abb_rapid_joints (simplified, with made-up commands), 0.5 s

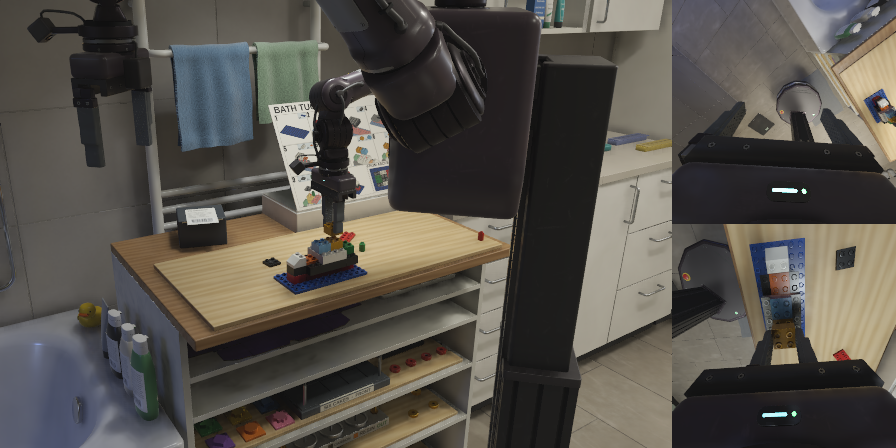R joints 76 88 -98 128 -73 -13 82, 305 -343 130, -1 0 -100, 72 -69 0, 30. L joints 149 32 -135 103 -75 45 147, 470 208 424, 0 0 -100, 0 -100 0, 110. Torso joints 848. Base. Camera 29 937 618, 19 -92 -35, -98 -21 1
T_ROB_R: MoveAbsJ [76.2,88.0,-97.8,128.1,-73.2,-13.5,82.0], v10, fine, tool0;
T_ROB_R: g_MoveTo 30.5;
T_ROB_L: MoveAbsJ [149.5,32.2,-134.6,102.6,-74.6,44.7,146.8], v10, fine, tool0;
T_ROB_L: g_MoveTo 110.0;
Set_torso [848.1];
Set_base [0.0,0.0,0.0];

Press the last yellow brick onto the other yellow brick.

T_ROB_R: MoveAbsJ [74.6,87.1,-98.8,127.1,-70.9,-14.9,81.3], v30, fine, tool0;
T_ROB_R: g_MoveTo 0.0;
